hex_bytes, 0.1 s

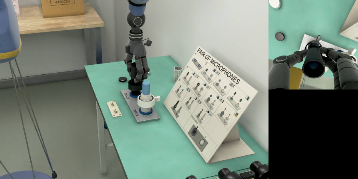R 4 664 1343, -1 100 0, 55 1 -83, 36, tips 0 -31 177, 15 29 178, -15 28 178. Base. Camera 1576, 0 48 88, 100 0 0

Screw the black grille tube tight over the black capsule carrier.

8008008007FC7FFA56C6E800800800800800800800800800800800800
